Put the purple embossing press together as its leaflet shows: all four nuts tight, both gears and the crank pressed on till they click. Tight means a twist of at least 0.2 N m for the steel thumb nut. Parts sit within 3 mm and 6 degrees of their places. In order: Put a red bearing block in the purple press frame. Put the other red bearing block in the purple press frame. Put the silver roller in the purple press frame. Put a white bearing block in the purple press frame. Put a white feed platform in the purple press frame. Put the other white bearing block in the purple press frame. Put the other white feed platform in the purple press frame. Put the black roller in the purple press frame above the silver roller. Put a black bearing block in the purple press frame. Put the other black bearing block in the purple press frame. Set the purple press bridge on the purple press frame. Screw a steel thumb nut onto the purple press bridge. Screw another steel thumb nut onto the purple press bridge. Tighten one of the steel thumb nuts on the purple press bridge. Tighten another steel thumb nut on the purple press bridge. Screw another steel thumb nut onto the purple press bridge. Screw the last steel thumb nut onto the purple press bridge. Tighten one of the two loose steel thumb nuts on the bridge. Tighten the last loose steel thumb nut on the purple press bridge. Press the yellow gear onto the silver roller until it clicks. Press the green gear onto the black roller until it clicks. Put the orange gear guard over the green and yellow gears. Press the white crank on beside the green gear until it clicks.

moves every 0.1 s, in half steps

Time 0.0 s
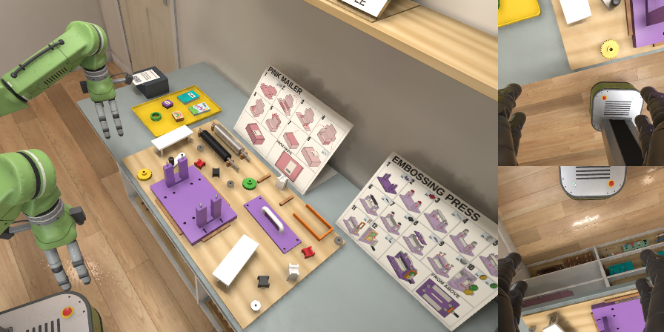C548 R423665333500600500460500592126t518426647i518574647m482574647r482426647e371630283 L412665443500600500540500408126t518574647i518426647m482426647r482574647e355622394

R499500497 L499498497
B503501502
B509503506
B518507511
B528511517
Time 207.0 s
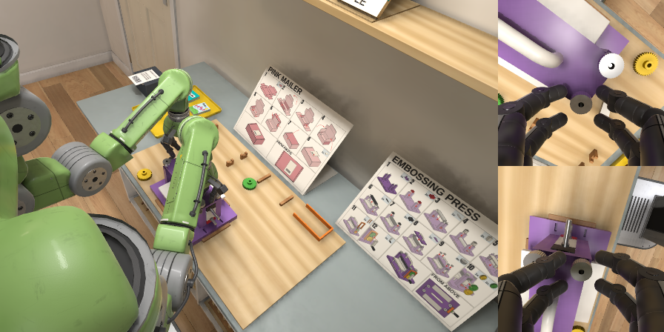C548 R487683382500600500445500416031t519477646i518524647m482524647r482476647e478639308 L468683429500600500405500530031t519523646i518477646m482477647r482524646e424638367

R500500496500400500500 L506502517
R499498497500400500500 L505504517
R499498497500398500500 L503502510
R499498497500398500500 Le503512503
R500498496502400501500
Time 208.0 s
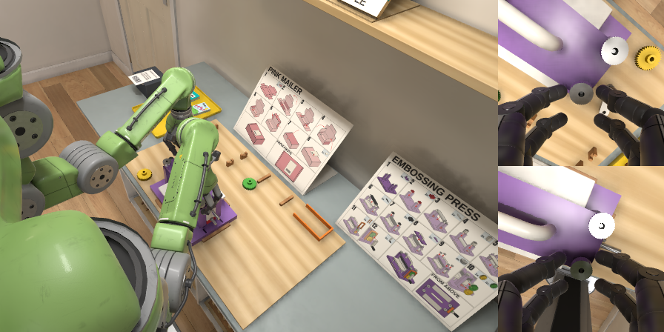C548 R486684381500600500589500454031t519477646i518524647m482524647r482476647e477634306 L469684432500600499405500530031t519523646i518477646m482477647r482524646e426640371

R491502479
R491504479500500500500
R495504485
hold
hold
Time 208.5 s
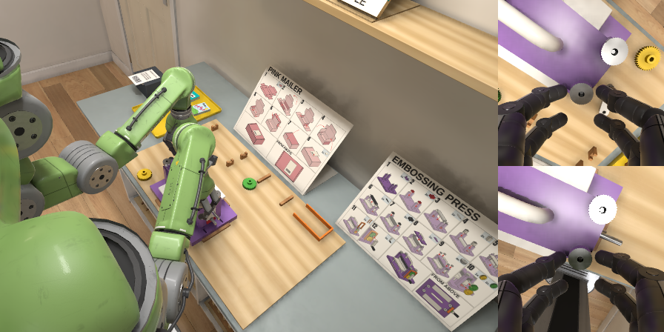C548 R485684378500600500589500454031t519477646i518524647m482524647r482476647e477635302 L469684432500600500405500530031t519523646i518477646m482477647r482524646e426640371

hold
R499498497t500503500i500497500m500497500r500503500 Lt500498500i500502500m500503500r500497500
Rt500505500i500494500m500495500r500505500 Lt500496500i500504500m500505500r500495500
Rm500495500r500505500 Li500504500m500505500
Rt500505500i500494500m500495500r500505500 Lt499496500i500504500m500505500r500495500
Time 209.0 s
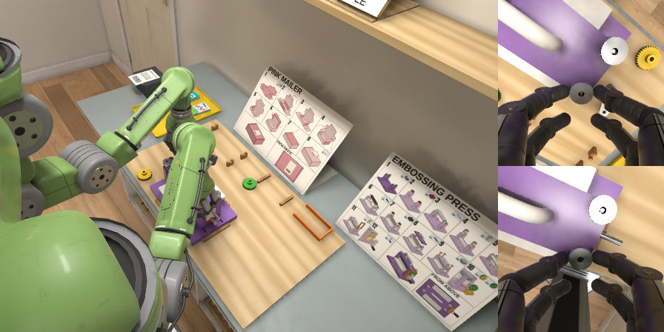C548 R485684378500600500589500454023t519480647i518520647m482519647r482481647e477635302 L469684432500600500405500530024t519520646i518480646m482481647r482519646e426640371

Rt500499500i500499500m500495500r500505500 Lt499496500i500505500m500505500r500495500
Rt500499500m500495500r500505500 Lt500501500i500499500m500505500r500495500
Rm500495500r500505500 Lt500501500i500499500m500505500r500495500
Ri500499499m500495500r500505500 Lm500505500r500495500
Rm500495500r500505500 Lm500505500r500495500
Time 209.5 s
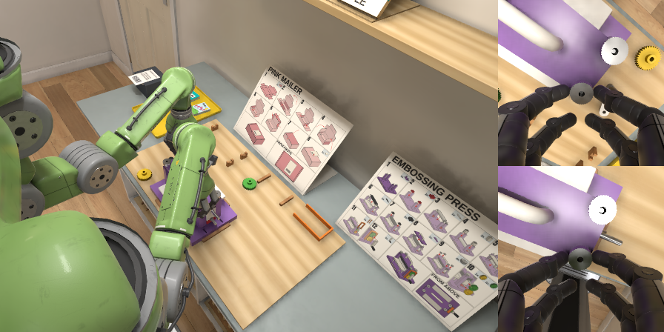C548 R485684378500600500589500454024t519480647i518520647m482512647r482488647e477635302 L469684432500600499405500530025t518520647i518480647m482488647r482512647e426640371

Rm500495500r500505500 Lm500505500r500495500
Rm500494500r500505500 Lm500505500r500495500
Rm500494500r500506500 Lm500505500r500495500
Rt500508497i500489496m500491495r500509495 Lt500493498i500510497m500509496r500491496
Rt500522491i500470486m500474483r500527483 Lt500479491i500530486m500527483r500473483
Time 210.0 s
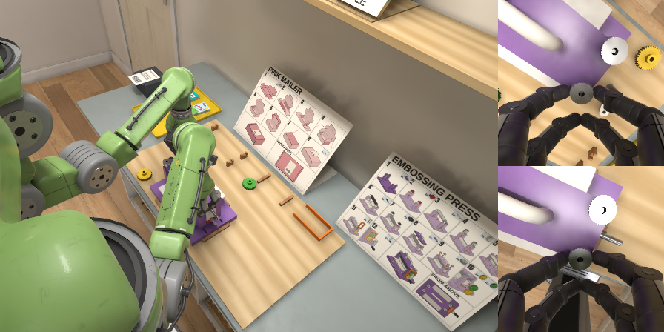C548 R485684378500600500589500454022t519481646i518519647m482506647r482493647e477635302 L469684432500600500405500530023t518519647i518481647m482494647r482507647e426640371

Rt500532482i500456471m500460467r500540467 Lt500468482i500544472m500540467r500460468
Rt500534480i500453467m500458464r500542464 Lt500465480i500547468m500543463r500457464
Rt500534480 Lt500466480i500546468
Lr500458465
R501498498501502498500 L501496496500502500500
R498498499501514498500 L503496497500514500500
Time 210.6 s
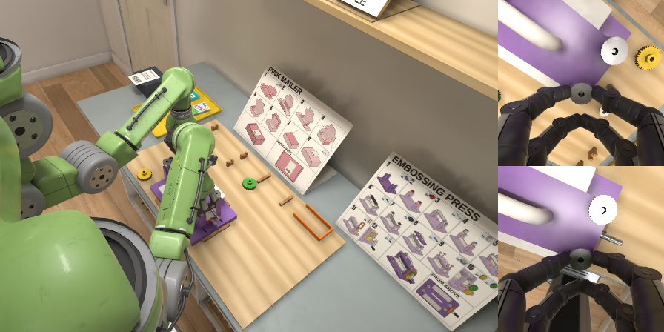C548 R485684378500600500589500454018t519483646i518517646m482504645r482495645e477635302 L469684432500600499405500530018t519517646i518483646m482496645r482505645e426640371

R496498500500526500500 L504496495500528500500
R496498500500532500500 L504496495500534500500
R496498500500534500500 L504498495500534500500
R496498500502534501500 L505496493500534500500
R496498500502534501500 L505496493500534500500
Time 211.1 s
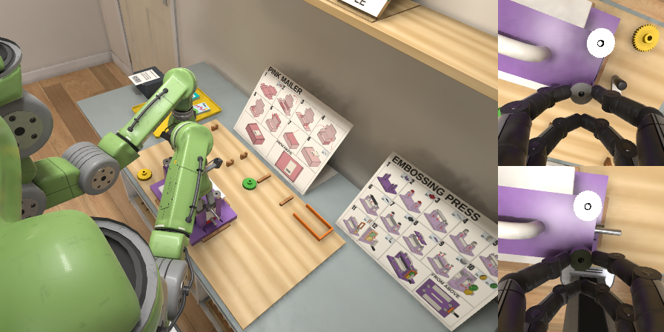C548 R484684379500600500572500431018t518483645i518517646m482504645r482495645e476636303 L470684431500600500417500555018t519517646i518483646m482496645r482505645e426641371

R496498500500536500500 L505496493500534500500
R497498501500536500500 L505496493500534500500
R497498501500534500500 L505496493500534500500
R497498501500532500500 L505496493501532498500
R498498499500522500500 L503496497501520498500
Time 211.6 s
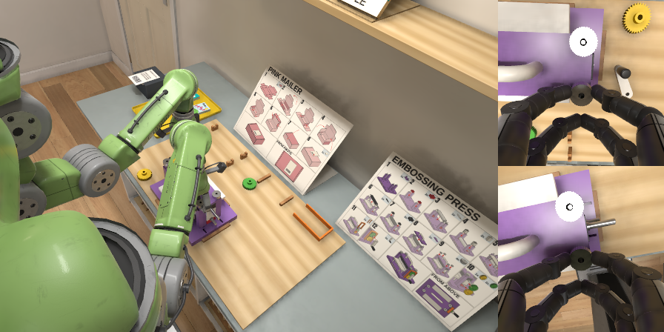C548 R483684380500600500547500412018t517483645i518517646m482504645r482495645e476638305 L471684430500600500439500579017t520517645i518483646m482496645r482505645e426643371

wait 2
Lt499474487i501537479m500534476r500466476
Lt499491497i500514495m500513494r500487494
Lt500501500i500500501m500500501r500500501
Lt500501500i500499500m500499500r500501500
Lt500501499i500499499m500499499r500501499
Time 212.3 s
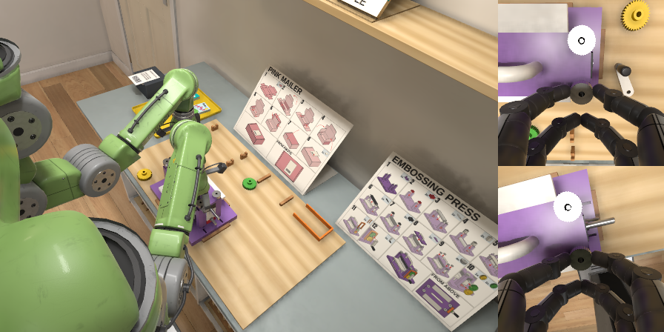C548 R483684380500600500546500411018t517483645i518517646m482504645r482495645e476638305 L471684430500600500440501580023t520520646i518481647m482493647r482507646e427643371

Lt500501499i500499499m500499499r500501499
Lt499505500i500495500m500494500r500506500
Lt499508500i500493500m500486500r500514500
Ri499453467 Lt499506501i500495501m500486501r500514501
Ri499453467 Lt499501501i500499501
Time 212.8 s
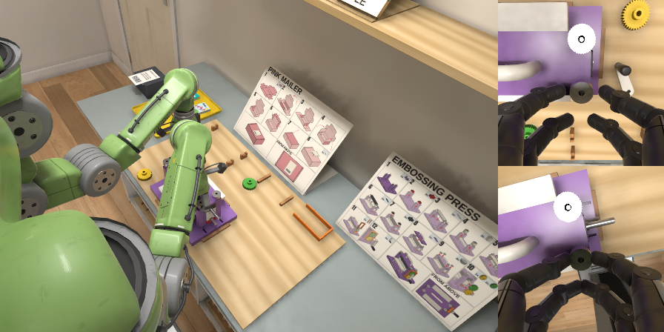C548 R483684380500600500546500411018t517483645i518517646m482504645r482495645e476638305 L471684430500600500440501580036t519527646i518475646m482482646r482518646e427643371

Ri498453467 L500498496500502500500t499497501i500502501m500495501r500505501
Ri498453467 L502498494500512500500t500496500i500502500
Ri498453467 L502498494502520501500
Ri498453467 L502498494502524501500t500499500m500499500e501496498
Ri498453467 L500500494500524500500
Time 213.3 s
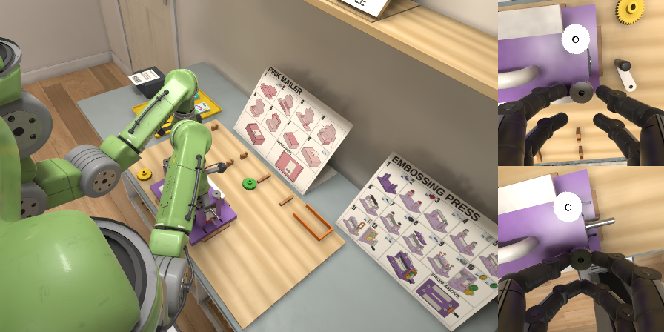C548 R483684380500600500546500411018t517483645i518517646m482504645r482495645e476638305 L472684430500600500448500586031t519523646i518476647m482477647r482523647e427643371

Ri498453467 L500500494500516500500
Ri498453467
Ri498453467
Ri498453467
Ri498453467 Lt500497500i500504500m500504500r500497500
Ri497453467 Lt500495500i500506500m500506500r500495500
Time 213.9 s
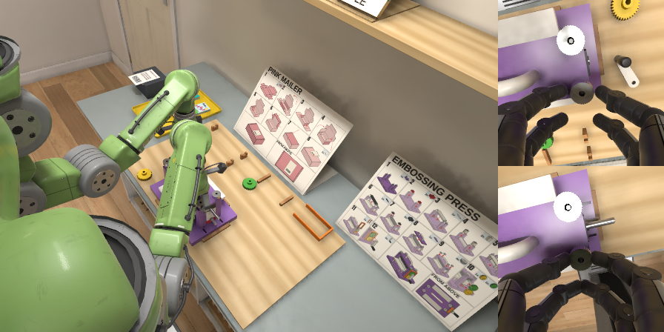C548 R483684380500600500546500411018t517483645i518517646m482504645r482495645e476638305 L472684429500600500457500590028t518522647i518478647m482478647r482522647e426643370

Ri497453467 Lt500495500i500506500r500494500
Ri497453467 Lt500495500i500506500m500506500r500494500
Ri497453467 Lt500500499i500501500m500506500r500494500
Ri497453467 Lm500506500r500494500
Ri497453467 Li500501499m500506500r500494500
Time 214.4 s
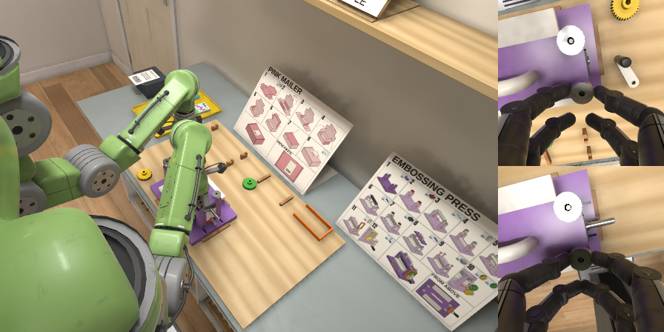C548 R483684380500600500546500411018t517483645i518517646m482504645r482495645e476638305 L472684429500600500457500590024t518521646i518481647m482487647r482513647e426643370

Ri497453467 Lm500506500r500494500
Ri497453467 Lt500501500m500506499r500494499
Rt502533481i497453467 Lm500506500r500494500
Ri497453467 Lt500488496i500520492m500518491r500483491
Ri496453467 Lt500474489i500537480m500533477r500467477
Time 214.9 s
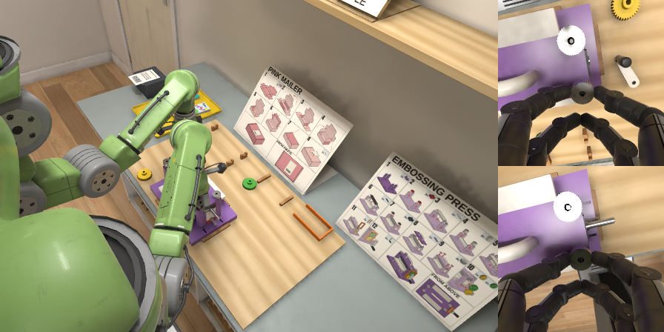C548 R483684380500600500546500411018t518483646i518517646m482504645r482495645e476638305 L472684429500600500456500590020t518519646i518483646m482495646r482505646e426643370

Ri496453467 Lt500466481i500547466m500543462r500457462
Ri496453467 Li500546467r500458464
Ri496453467 L499496497500502500500t500466480i500547466r500458464
Ri496453467 L500496496500514500500t500467481m500542464
Ri496453467 L500496494500526500500
Ri496453467 L501496492500532500500
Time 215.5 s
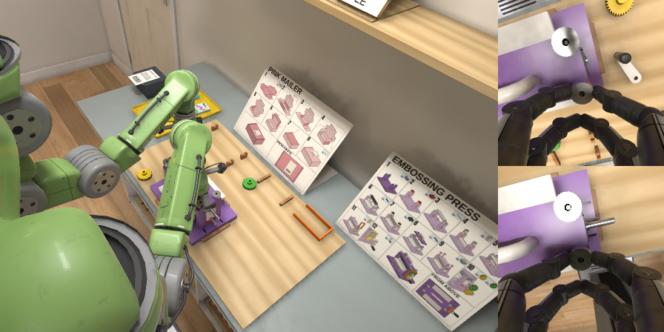C548 R483684380500600500546500411018t518483646i518517646m482504645r482495645e476638305 L472684429500600500468500595018t519518645i518484646m482496645r482505645e426643370

Ri496453467 L501496492500532500500e503498499
Ri496453467e501506503 L500496494500522500500e501494498
Ri496453467
Ri496453467
Ri496453467
Ri496453467 L499496497502504501500
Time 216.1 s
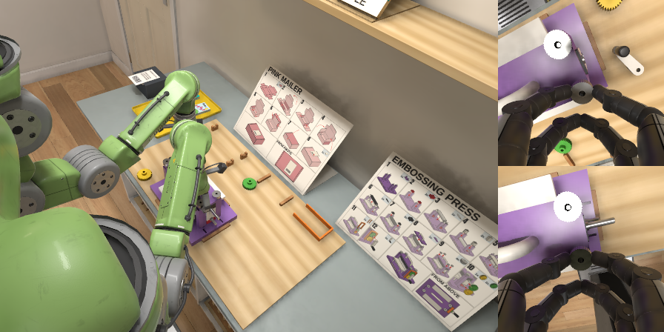C548 R483684380500600500546500411018t518483646i518517646m482504645r482495645e476638305 L472684428500600500479501598018t520518645i518484646m482496645r482505645e426643370

Ri495453467 L500496496502516501500
Ri495453467 L498496493500532500500
Ri495453467e502502501 L499496491500538500500e499494497
Ri495453467 L499496491500536500500
Ri495453467 L502496494500524500500
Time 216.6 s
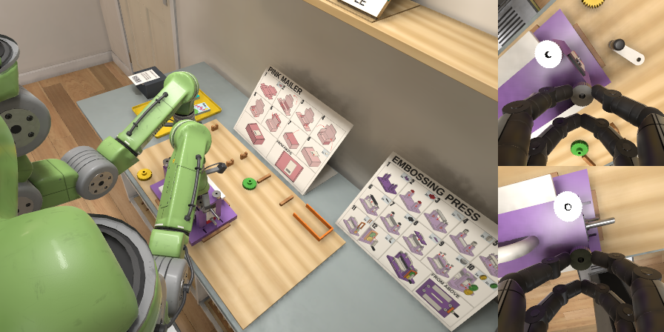C548 R483684380500600500546500411018t518483646i518517646m482504645r482495645e476638305 L471684427500600500503500600017t520517645i518484646m482496645r482505645e426643369

Ri495453467
Ri495453467
Ri495453467 L505496498i501547467
Ri495453467 Lt499474487i501538477m500534475r500466475
Ri495453467 Lt499491497i500515495m500513494r500487494
Ri495453467 Lt500501500i500500501m500500501r500500501
Ri495453467 Lt500501500i500499500m500499500r500501500
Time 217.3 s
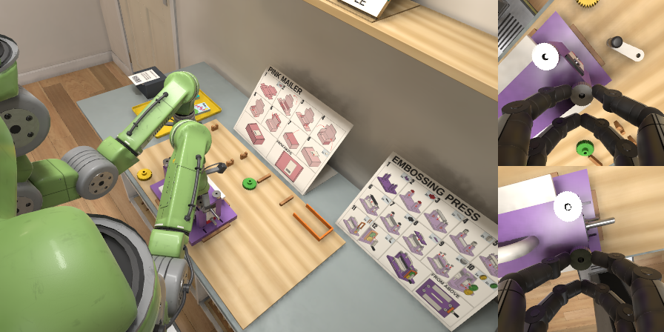C548 R483684380500600500546500411018t518483646i518517646m482504645r482495645e476639305 L472684427500600500507500600020t520519646i518482647m482494646r482506646e426643369

Ri495453467 Lt500501499i500499499m500499499r500501499
Ri495453467 Lt500501500i500500499m500499499r500501499
Ri495453467 Lt499505500i500496499m500494500r500506500
Ri494453467 Lt499509501i500494500m500487501r500514501
Ri494453467 Lt499506501m500486501r500514501
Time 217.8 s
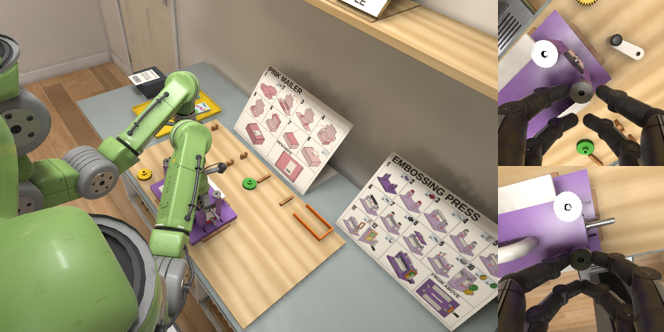C548 R483684380500600500546500411018t518483646i518517646m482504645r482495645e476639305 L472684427500600500507500600031t519525646i518478646m482487646r482513646e426643369

Ri494453467 Lt499501500i500499500
Ri494453467 L499500497500498500500t499498500m500494500r500505500
Ri494453467 L501498498500486500500t500496500i500501500
Ri494453467 L500498500500474500500
Ri494453467 L499498502500468500500
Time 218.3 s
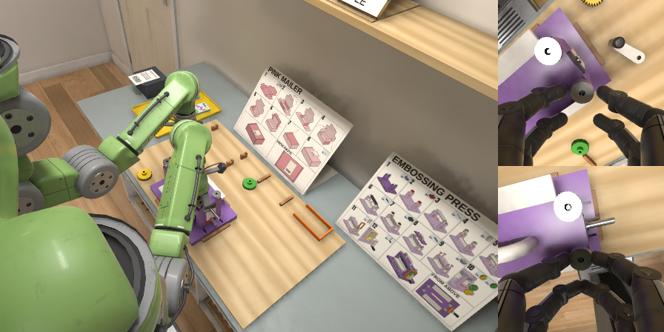C548 R483684380500600500546500411018t518483646i518517646m482504645r482495645e476639305 L472684427500600499498501600032t519524646i518476646m482477647r482523647e426642369

Ri494453467 L499498504500466500500
Ri494453467 L499498502500466500500
Ri494453467 L499498502502466501500
Ri494453467 L497498501502466501500
Ri494453467 L497498501500468500500
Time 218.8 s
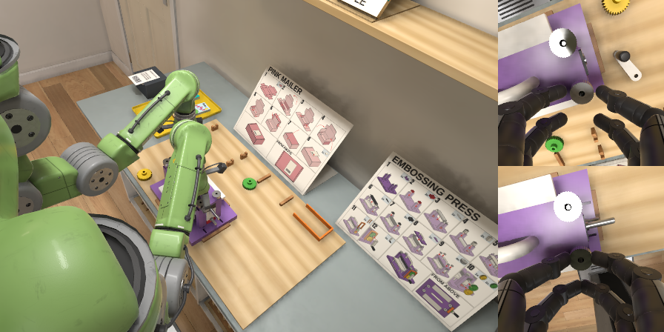C548 R483684380500600500546500411018t518483646i518517646m482504645r482495645e476639305 L472684429500600500466500594031t519523646i518476646m482476647r482523647e426640370

Ri494453467 L497498501500468500500
Ri494453467 L499496504500466500500
Ri494453467 L497498503500466500500
Rt502533481i494453467 L497498501500470500500
Ri493453467 L498498499500480500500
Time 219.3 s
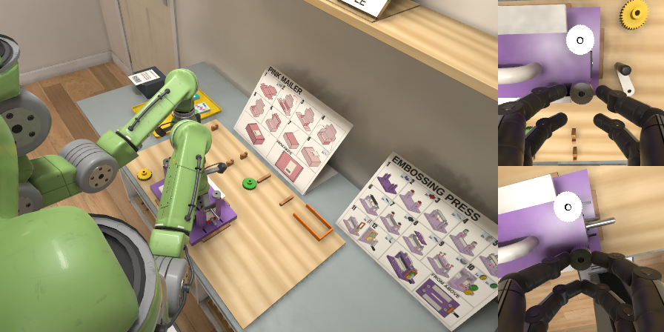C548 R483684380500600500546500411018t518483646i518517646m482504645r482495645e476639305 L471684430500600499440501580031t519523646i518476646m482476647r482523647e426638370

Ri493453467
Ri493453467
Ri493453466
Ri493453466 Lt500498500i500502500m500503500r500497500
Ri493453466 Lt500496500i500505500m500505500r500495500
Ri493453467 Lt500496500m500505500
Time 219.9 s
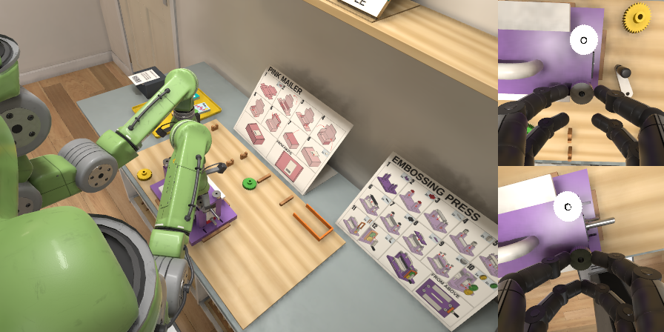C548 R483684380500600500546500411018t518483646i518517646m482504645r482495645e476639305 L471684430500600499437501578025t519521646i518479646m482480647r482520647e426638370

Ri493453467 Lt500496500i500505500m500505500r500495500
Ri493453466 Lt500501500i500505500m500505500r500495500
Ri493453466 Lt500501500i500499500m500505500r500495500
Ri493453466 Li500499500m500505500r500495500
Ri493453467 Lm500505500r500495500
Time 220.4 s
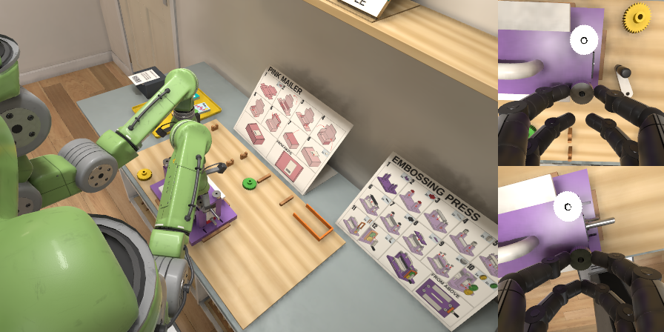C548 R483684380500600500546500411018t518483646i518517646m482504645r482495645e476639305 L471684430500600499437501578025t519521647i518480647m482487647r482513647e426638370

Ri493453466 Lm500506500r500495500
Ri493453466 Lm500506500r500495500
Ri493453466 Lm500506500r500495500
Ri493453466 Lm500505500r500495500
Ri493453466 Lt500486495i500520492m500518490r500482491
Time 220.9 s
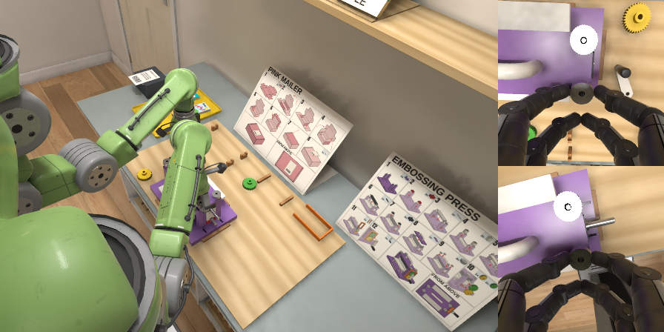C548 R483684380500600500546500411018t518483646i518517646m482504645r482495645e476639305 L471684430500600499437501578024t519520646i518480647m482494647r482507647e426638370

Ri493453466 Lt500473487i500538479m500534475r500466476
Ri493453466 Lt500465480i500548467m500544461r500456462
Ri493453466 Lm500543463r500457463
Ri493453466 L501496498503502499500i500546468
Ri493453466 L503496497503514499500r500458464
Ri493453466 L504496495500528500500
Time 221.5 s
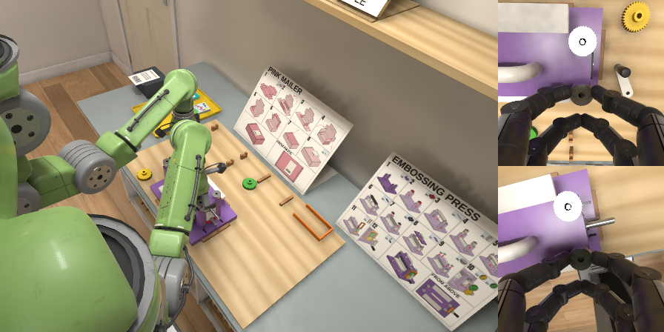C548 R483684380500600500546500411018t518483646i518517646m482504645r482495645e476639305 L471684430500600500441500580018t519517645i518483646m482496645r482505645e426639370

Ri493453466 L505498493500534500500
Ri493453466 L505496493500534500500
Ri493453466 L504496495500522500500
Ri493453466
Ri493453466
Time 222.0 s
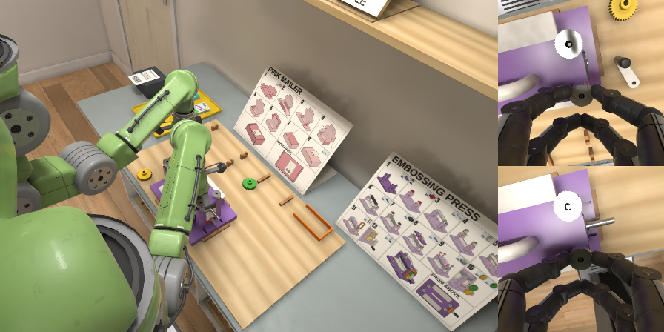C548 R483684380500600500546500411018t518483646i518517646m482504645r482495645e476639305 L471684429500600500459500591018t520517645i518483646m482496645r482505646e426639370

Ri493453466
Ri493453466 Lt498475487i500537479m500534475r500466475
Ri493453466 Lt499491497i500514495m500513494r500487494
Ri493453466 Lt500501500i500500501m500500501r500500501
Ri493453466 Lt500501500i500499500m500499500r500501500
Ri493453466 Lt500501499i500499499m500499499r500501499
Ri493453466 Lt500501499i500499499m500499499r500501499
Ri493453466 Lt500505500i500495500m500494500r500506500
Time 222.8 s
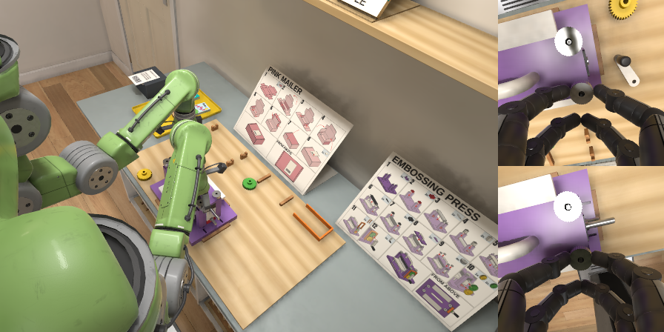C548 R483684380500600500546500411018t518483646i518517646m482504645r482495645e476639305 L472684429500600500459500591025t520521645i518480646m482493646r482508646e426639370

Ri493453466 Lt499508501i500493500m500486500r500514500
Ri493453466 Li500495500m500485500r500514500
Ri493453466 Lt499502501i500499501
Ri493453466 Lt499498501i500502501r500505501
Ri493453466 Lt499496500i500502500
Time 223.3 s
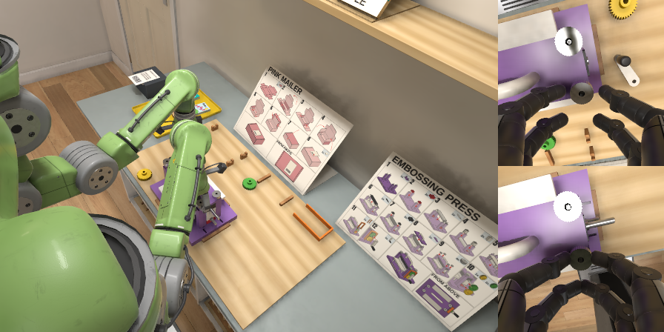C548 R483684380500600500546500411018t518483646i518517646m482504645r482495645e476639305 L472684429500600500459500591034t519526647i518476647m482477646r482523646e426639370

Ri493453466 Lm500499501
Ri493453466
Ri493453466
Ri493453466
Ri493453466
Ri493453466 Lt500498500i500502500m500504499r500496499
Ri492453466 Lt500495500i500504500m500506499r500494499
Ri492453466 Li500504500m500505500r500495500
Ri492453466 Lt500495500i500504500m500504500r500496500
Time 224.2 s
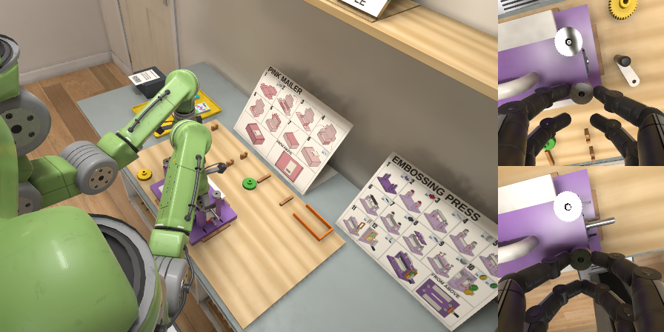C548 R483684380500600500546500411018t518483646i518517646m482504645r482495645e476639305 L472684429500600500459500591024t518520647i518480646m482481646r482518646e426639370

Ri492453466 Lt500501500i500504500m500504500r500496500
Ri492453466 Lt500501500i500500501m500505500r500495500
Ri492453466
Ri492453466 Li500499500m500505500r500495500
Ri492453466 Lm500505500r500495500
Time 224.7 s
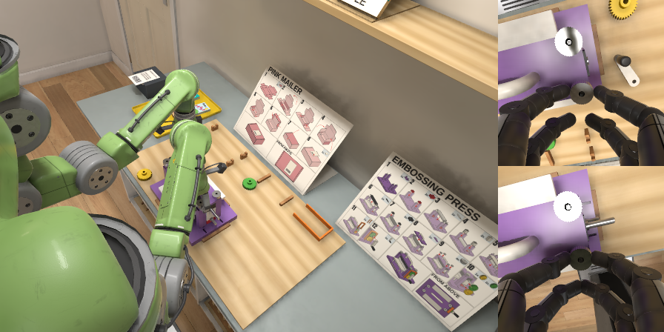C548 R483684380500600500546500411018t518483646i518517646m482504645r482495645e476639305 L472684429500600500459500591025t518521647i518480647m482488647r482512647e426639370

Ri492453466 Lm500505500r500495500
Ri492453466 Lm500505500r500495500
Ri492453466 Lm500505500r500495500
Ri492453466 Lt500499500i500502500m500501500r500499500
Ri492453466 Lt500485495i500522492m500519490r500481490
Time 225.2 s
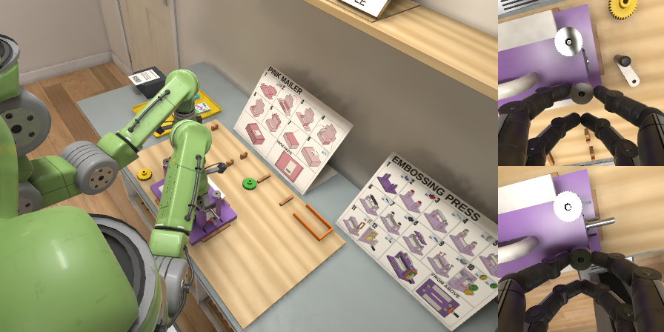C548 R483684380500600500546500411018t518483646i518517646m482504645r482495645e476639305 L472684429500600500459500591023t518520647i518481647m482493647r482507647e426639370

Ri492453466 Lt500472486i500539478m500535475r500465475
Ri492453466 Lt500465479i500548466m500543463r500457463
Ri492453466
Ri492453466 Lm500542465
Ri492453466 L501496496500502500500r500458465
Ri492453466 L502496494500514500500
Ri492453466 L503496492500528500500
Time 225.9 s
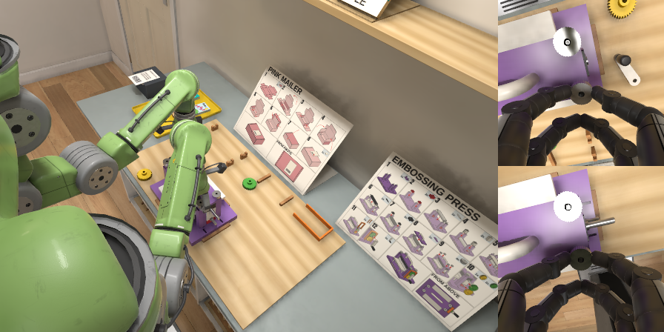C548 R483684380500600500546500411018t518483646i518517646m482504645r482495645e476639305 L472684429500600499461501592018t518517645i518483646m482496645r482504645e426640370

Ri492453466 L501496492500534500500
Ri492453466 L501496492500534500500
Ri492453466 L500498494502522501500
Ri492453466
Ri492453466 L500496496500502500500
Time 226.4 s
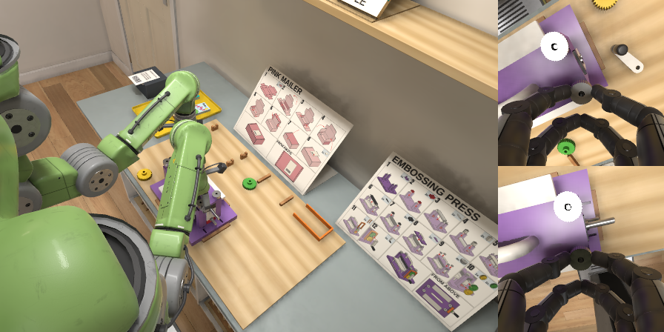C548 R483684380500600500546500411018t518483646i518517646m482504645r482495645e476639305 L472684428500600500484500599018t520517645i518483646m482496645r482504645e426641369

Ri492453466
Ri492453466
Rt501525487i497461476m500466476r500534476 Lt499474487i500538478m500534476r500466476
R501494498t500509497i497485495m500487494r500513494 L500494496t499491497i500515495m500513494r500487494
R501492498t500499500i500500501m500500501r500500501 L500492496t500501500i500500501m500500501r500500501
Rt500499500i500501500m500501500r500499500 Lt500501500i500499500m500499500r500501500
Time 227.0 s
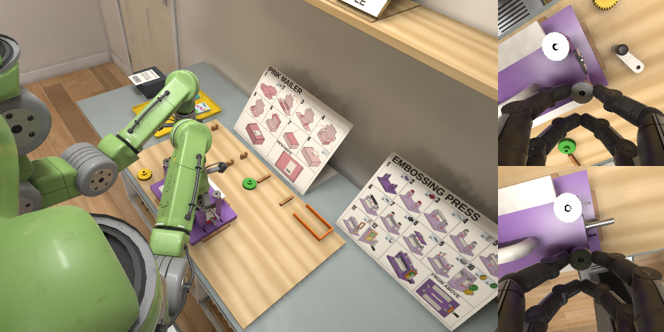C548 R483684380500600500545500411022t518481646i518519647m482506646r482493646e476638305 L472684428500600500484500599022t520520646i518482647m482494646r482506646e426640369

Rt500499499i500501499m500501499r500499499 Lt500501499i500499499m500499499r500501499
Rt500499500i500501499m500501499r500499499 Lt500501499i500498499m500499499r500501499
Rt500495500i500505500m500507500r500493500 Lt499505500i500495500m500494500r500506500
Rt500489501i500510500m500517501r500483501 Lt499509501i500493500m500485501r500515501
Rt500492500i500507500m500517501r500484501 Lt499507501i500495500m500485501r500515501
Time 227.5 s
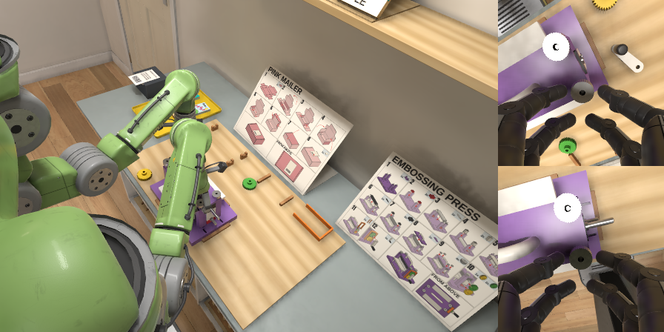C548 R483684380500600500545500411038t518473646i518526646m482517646r482482646e476638305 L472683428500600500485500599036t519527646i518476647m482484646r482516646e426640369

Rt500497500i500503500r500488501 Lt499502501i500498500m500489501r500511501
Rt500502500i500499500m500506500 Lt499498500r500506500
Rt500503500i500498500 Lt500496500m500497500
hold
hold
hold
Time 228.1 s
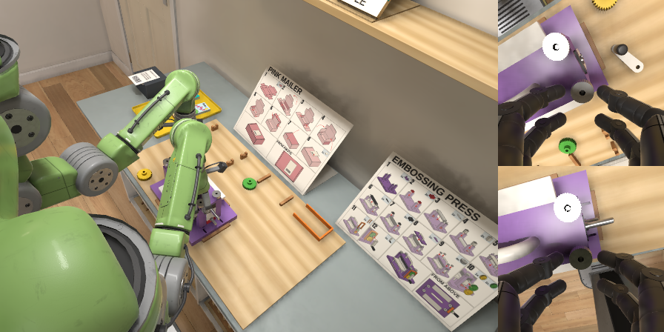C548 R483684380500600500545500411036t518474646i518526646m482526646r482474647e476638305 L472683428500600500485500599034t519525647i518475647m482475647r482525646e426640369

R499472497 L501482498
R503450499501500498500 L499466497
R526460505507502488500 L496462499
R555484514512504474500 L493466502
R579494523516504463500 L485472512
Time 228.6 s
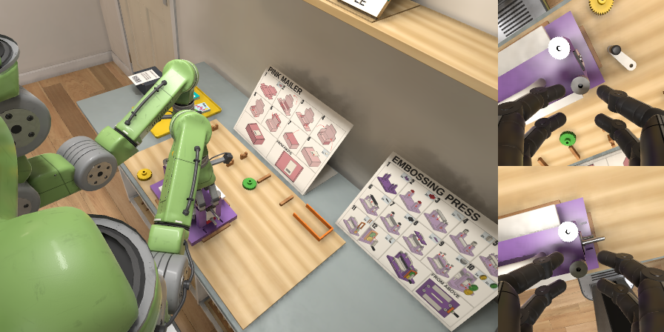C548 R491677383512599505543500410036t518474646i518526646m482526646r482474647e476636305 L471676429500600500485500599034t519525647i518475647m482475647r482525646e426636370

R592492527520504456500 L473476522
R597484531525504454500 L459484532
R596476533527504455500 L450488537500502500500
R591464536528502453500 L445492539
R584454537531500452500 L443496539
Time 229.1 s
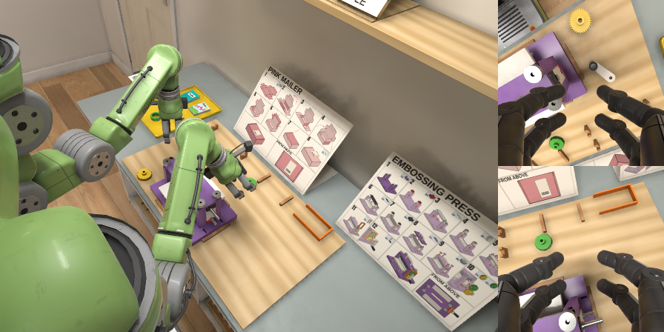C548 R517670393550583525541503409036t518474646i518526646m482526646r482474647e477642304 L459673439500600499485501599034t519525647i518475647m482475647r482525646e424634374

R578444537532498452500 L441500538
R572436537534496453500e503516492 L441502538e490514522
R563426538534492453500e501522485 L440502536e495510513
R555418537536488454500 L440502536
R542410537536486454500 L439502533
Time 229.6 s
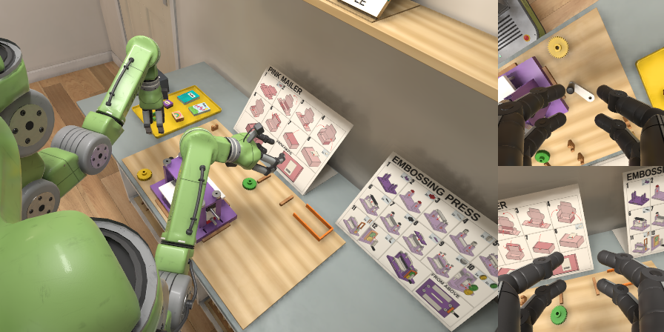C548 R534653403573549547548511413036t518474646i518526646m482526646r482474647e478648302 L445674448500600499485501599034t519525647i518475647m482475647r482525646e421635379

R529406536536482454500 L438504530
R513402535536476454500 L435504527e484496513
R498402533536472454500 L435502527
R482404532534468455500 L434500523
R467406531529462455500 L432500518
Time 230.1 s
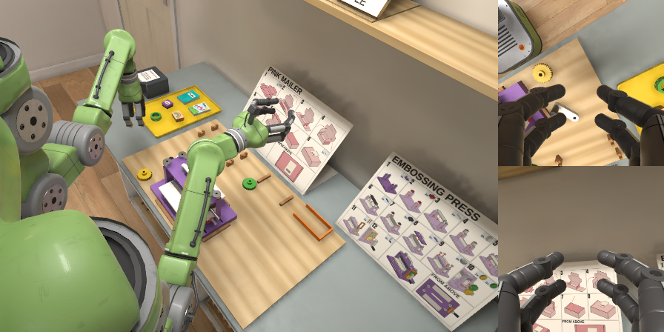C548 R535624415568496573573511433036t518474646i518526646m482526646r482474647e478653298 L425675457501600499485501599034t519525647i518475647m482475647r482525646e416635384

R452414527525456456500 L431498513e479494511
R439428522520454456500e503504486 L433494509e480490508
R437450515513458464500 L444492503
R443470509507462470500 L454492498
R449478505503466474500 L461488496
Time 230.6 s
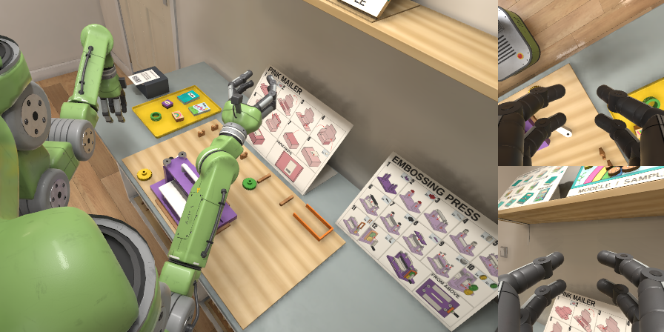C548 R519609421532471590593490464036t518474646i518526646m482526646r482474647e479650294 L410674459500600499485501599034t519525647i518475647m482475647r482525646e411633385

R453482500502470477500 L464488493
R454494498499472480500e499424485 L471488492
R454506498494472483500e502484494 L473490492
R457512501491472484500e504506500 L476490491
R459516502487472483500e504500501 L477488492
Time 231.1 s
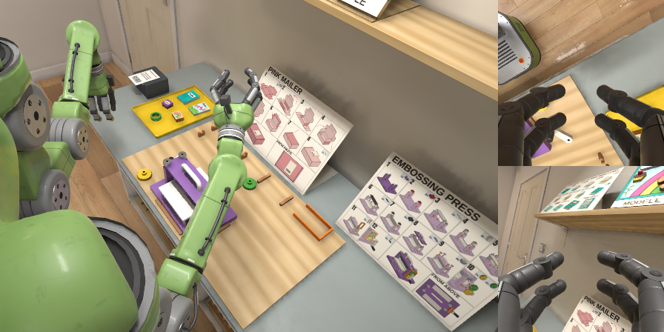C548 R506609422503471596596473489036t518474646i518526646m482526646r482474647e479636290 L402671457500600500485500599034t519525647i518475647m482475647r482525646e409632384

R449534494479464477500e506498500 L476486489
R442558485468458471500e509500499 L476486485500498500500
R451578478458458470500e510500502 L483490487
R466588470453462472500e512500509
R486594463450470475500e513508511 Le499498502
